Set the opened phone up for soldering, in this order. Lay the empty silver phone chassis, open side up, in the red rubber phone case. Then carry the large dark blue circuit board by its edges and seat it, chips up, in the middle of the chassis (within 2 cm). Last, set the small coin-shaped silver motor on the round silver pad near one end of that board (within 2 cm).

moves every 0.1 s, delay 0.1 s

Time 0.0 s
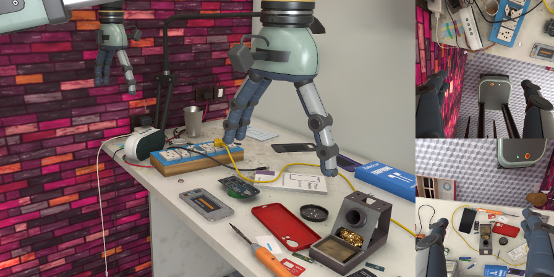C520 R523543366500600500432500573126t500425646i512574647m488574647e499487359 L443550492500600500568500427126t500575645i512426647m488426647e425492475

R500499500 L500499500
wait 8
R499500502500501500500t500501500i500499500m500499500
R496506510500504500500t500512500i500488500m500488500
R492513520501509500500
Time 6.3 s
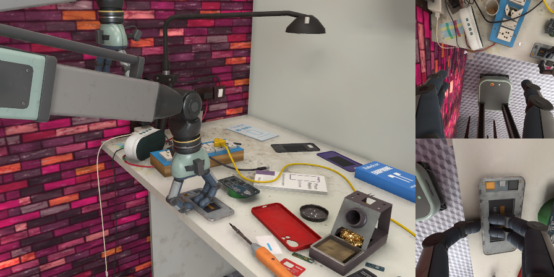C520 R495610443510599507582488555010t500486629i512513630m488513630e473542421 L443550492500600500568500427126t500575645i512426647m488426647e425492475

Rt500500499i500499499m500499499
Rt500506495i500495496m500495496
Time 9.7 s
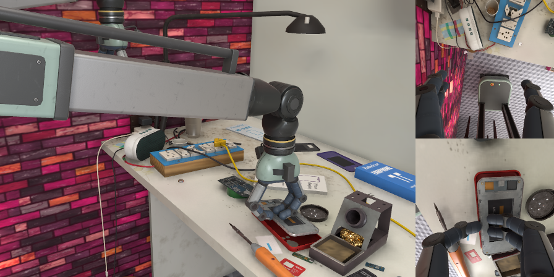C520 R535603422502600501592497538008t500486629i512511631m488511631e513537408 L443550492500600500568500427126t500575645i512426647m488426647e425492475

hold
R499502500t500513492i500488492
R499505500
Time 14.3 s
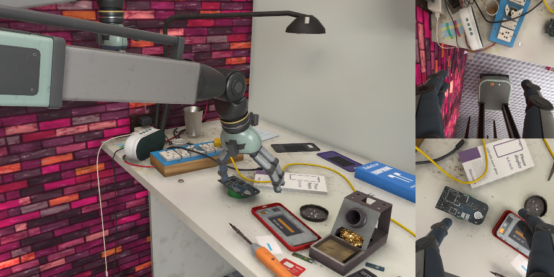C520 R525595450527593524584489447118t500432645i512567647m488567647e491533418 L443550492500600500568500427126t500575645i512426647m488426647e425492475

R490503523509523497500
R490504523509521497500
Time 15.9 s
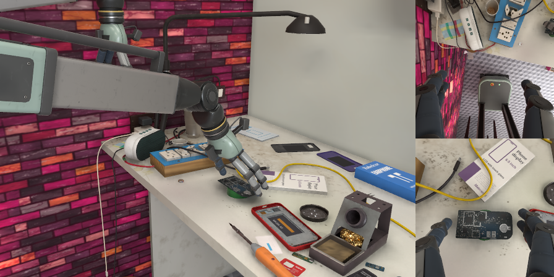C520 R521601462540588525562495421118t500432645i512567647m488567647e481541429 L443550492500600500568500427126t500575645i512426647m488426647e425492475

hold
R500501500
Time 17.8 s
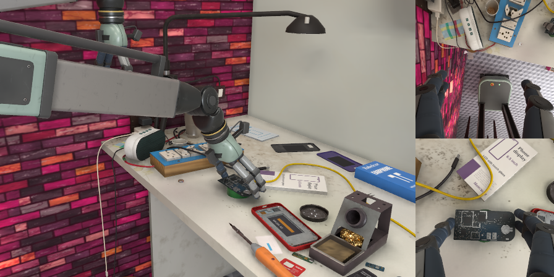C520 R521602462540588525562495422104t500439646i512559647m488561647e481542429 L443550492500600500568500427126t500575645i512426647m488426647e425492475

R501483497t500503500i500499500m500497501
hold
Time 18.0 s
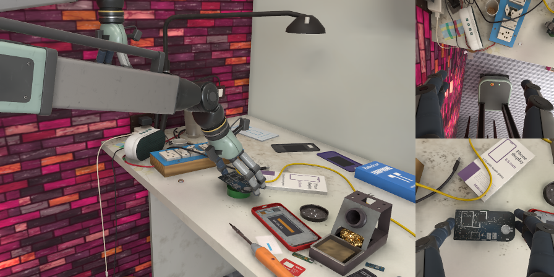C520 R521600462540588525562495422104t500439646i512559647m488561646e481541428 L443550492500600500568500427126t500575645i512426647m488426647e425492475

Rt500502500
Rm500497500
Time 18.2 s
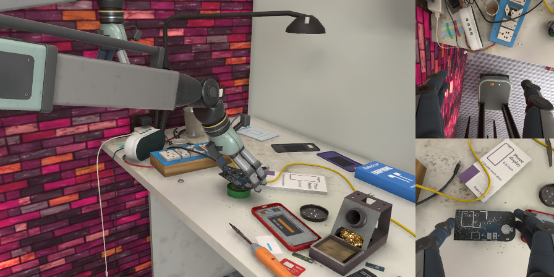C520 R522598462540588525562495422103t500440646i512559647m488561647e481539428 L443550492500600500568500427126t500575645i512426647m488426647e425492475

R500498500t500501500
Rm500498500
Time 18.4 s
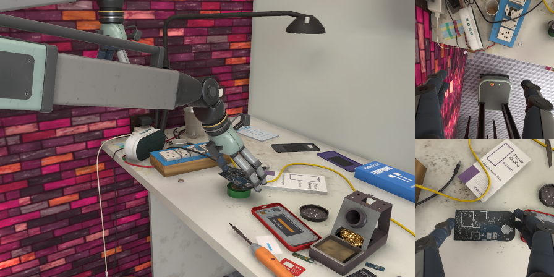C520 R522598462540588525562495422104t500439645i512559647m488561647e481538428 L443550492500600500568500427126t500575645i512426647m488426647e425492475

Ri500501500
hold
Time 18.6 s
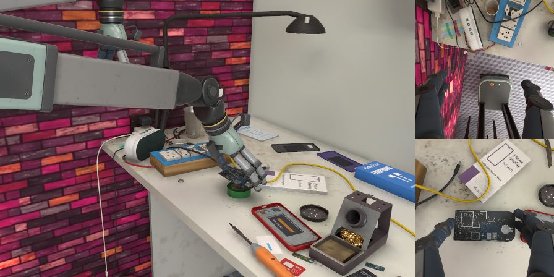C520 R522598462540588525562495421104t500439645i512559647m488561646e481538428 L443550492500600500568500427126t500575645i512426647m488426647e425492475

R503499495
R507498486500501500500t500501501
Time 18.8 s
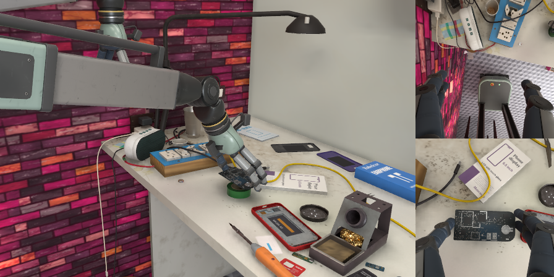C520 R522598462540588525562495422104t500439645i512559647m488561646e481538428 L443550492500600500568500427126t500575645i512426647m488426647e425492475

R514497475500502500500
R519497465500504500500t500501500m500499500
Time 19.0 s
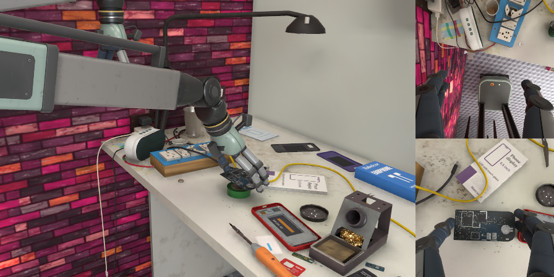C520 R523597459540588525561495421105t500439646i512559647m488561646e482538427 L443550492500600500568500427126t500575645i512426647m488426647e425492475

R524497458500506500500
R526498453500508500500t500502500i500499500m500497501
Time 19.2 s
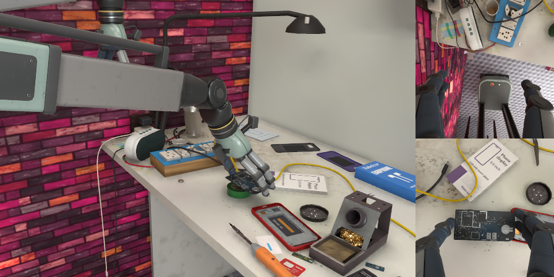C520 R526597454541588524560495420105t500439646i512559647m488561646e484538423 L443550492500600500568500427126t500575645i512426647m488426647e425492475

R527499451500509500500
R527500450500510500500m500498501
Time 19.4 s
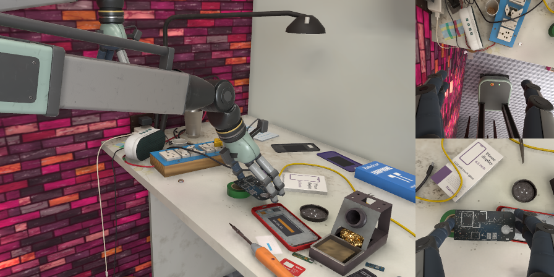C520 R531597446541588523556495417104t500439645i512559647m488561646e487537417 L443550492500600500568500427126t500575645i512426647m488426647e425492475

R526500453500509500500
R525502456500508500500t500501500i500501500
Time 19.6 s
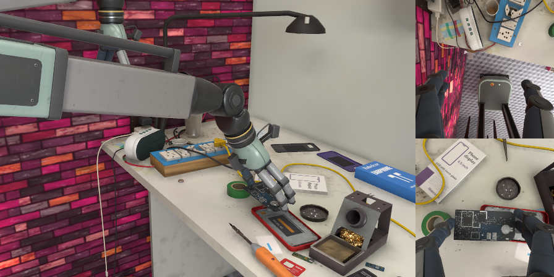C520 R535597438543588520551495414104t500439645i512559647m488561647e490537411 L443550492500600500568500427126t500575645i512426647m488426647e425492475

R521504464i500501500m500497500
R516507472499504500500t500502500i500499500
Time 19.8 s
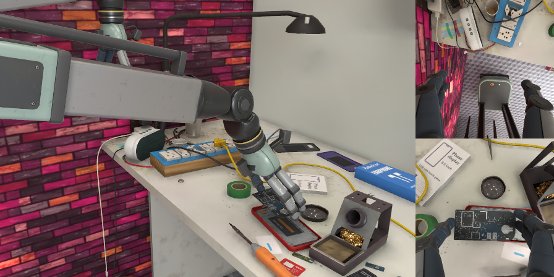C520 R539598430543588519547495412104t500439645i512559647m488561647e493538406 L443550492500600500568500427126t500575645i512426647m488426647e425492475

R510507482m500496500
Rm500498501
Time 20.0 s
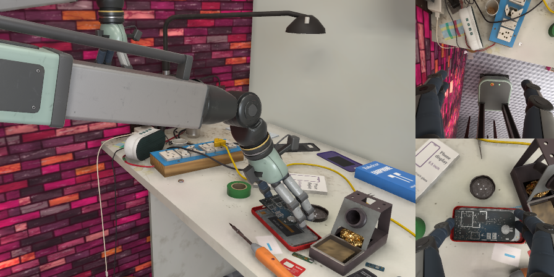C520 R542599426543588518546495411104t500439645i512559647m488561646e495539402 L443550492500600500568500427126t500575645i512426647m488426647e425492475

R502502496
Ri500501500
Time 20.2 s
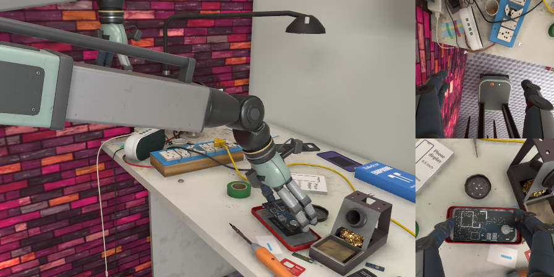C520 R543600425544588517545495411104t500439645i512558647m488561647e496540401 L443550492500600500568500427126t500575645i512426647m488426647e425492475

Rm500498500
Rt500501501
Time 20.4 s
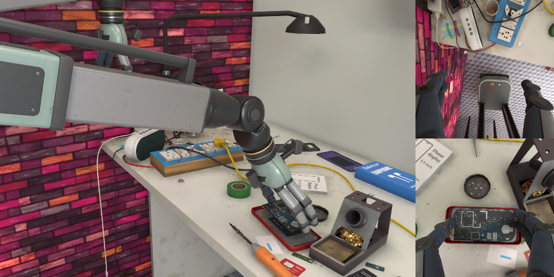C520 R543600424544588517545495411104t500439645i512559647m488561647e496540400 L443550492500600500568500427126t500575645i512426647m488426647e425492475

hold
R500503501500502500500
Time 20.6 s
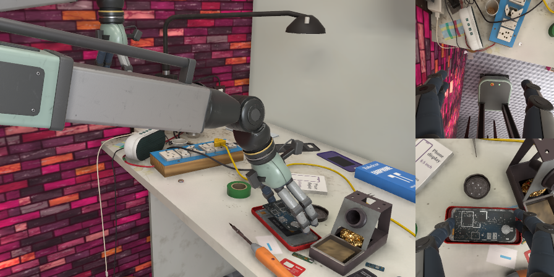C520 R543600424544588517545494411104t500439646i512559647m488561647e496540400 L443550492500600500568500427126t500575645i512426647m488426647e425492475

R501507501501505500500t500501500
R501509501
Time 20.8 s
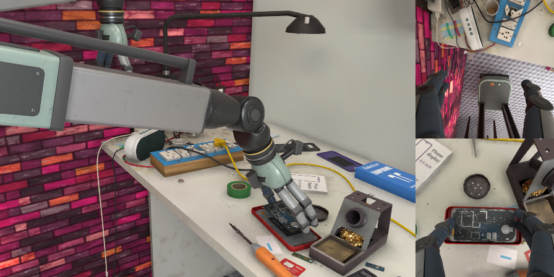C520 R543601424544588516544494411104t500439646i512559647m488561646e496540400 L443550492500600500568500427126t500575645i512426647m488426647e425492475

R501508500
R500505500
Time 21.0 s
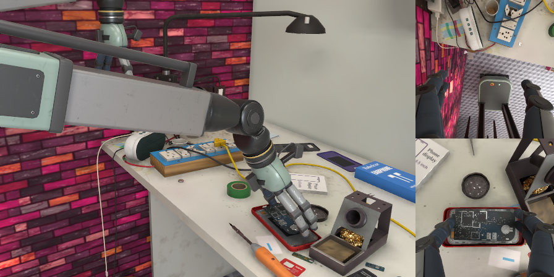C520 R543602425544588516542495409104t500439646i512559647m488561646e496541401 L443550492500600500568500427126t500575645i512426647m488426647e425492475

hold
hold
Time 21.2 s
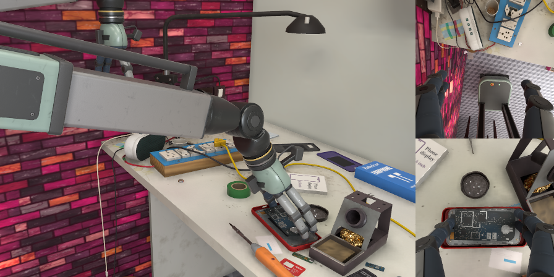C520 R543603425544588516541495409104t500439646i512559647m488561646e496543401 L443550492500600500568500427126t500575645i512426647m488426647e425492475

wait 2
Rt500501500m500499500
Rt500499500i500501500m500501500
Rt500496500i500504500m500503500
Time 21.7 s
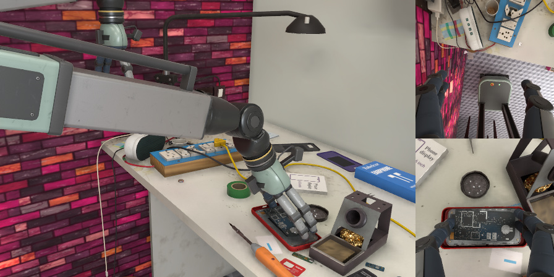C520 R543603425544588516541495409104t500439646i512559647m488561646e496543401 L443550492500600500568500427126t500575645i512426647m488426647e425492475

Rm500503500
Rm500503500
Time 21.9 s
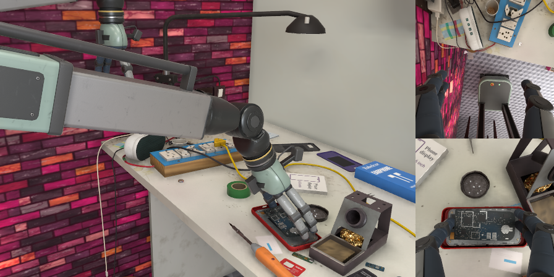C520 R543603425544588516541495409107t500437646i512560647m488562646e496543401 L443550492500600500568500427126t500575645i512426647m488426647e425492475

hold
Rm500503500
Rm500504500
Rt500498499m500504499
R500498500t500497500m500505499
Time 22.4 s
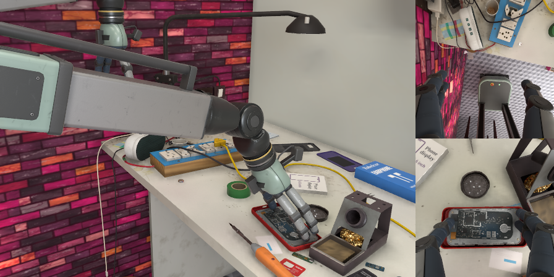C520 R543603425544588516541495409109t500437646i512563647m488563647e496543401 L443550492500600500568500427126t500575645i512426647m488426647e425492475

R500494500t500497499
R500489500t500504500i500496500m500498499
R500484500m500490500
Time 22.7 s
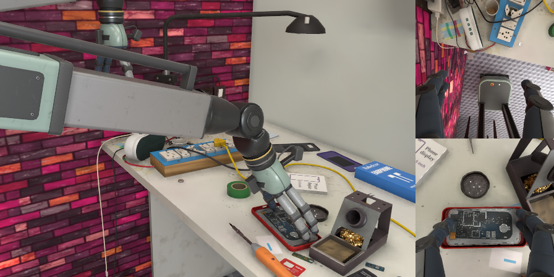C520 R543603425544588516541495409113t500435646i512563647m488566647e496542401 L443550492500600500568500427126t500575645i512426647m488426647e425492475

R500482500m500490500
R499486500t500503500i500496500m500495500
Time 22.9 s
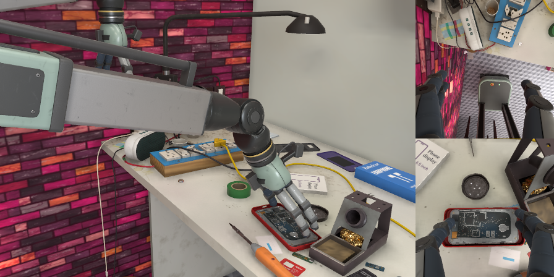C520 R543601425544588516541495409105t500439646i512560647m488561647e496541401 L443550492500600500568500427126t500575645i512426647m488426647e425492475

R499491500i500496500m500497500
hold
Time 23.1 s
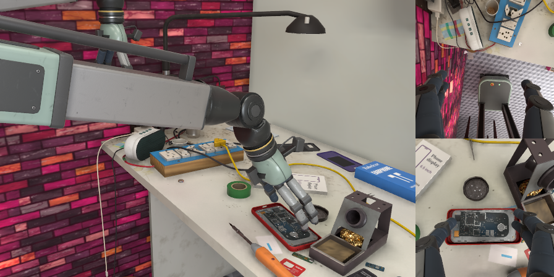C520 R543598425544588516541495409100t500440646i512558647m488556647e496538401 L443550492500600500568500427126t500575645i512426647m488426647e425492475

R500498500t500502500m500499500
Ri500498500m500497500
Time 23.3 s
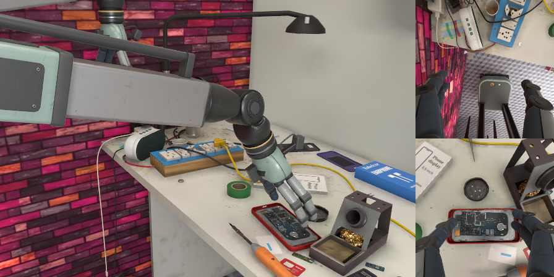C520 R543597425544588516541495409097t500442646i512556647m488555647e496538401 L443550492500600500568500427126t500575645i512426647m488426647e425492475

Rt500502500i500499500m500499500
R494497504499499500500t500508501i500493501m500492501
R484494513499498501500t500510500i500491500m500489499
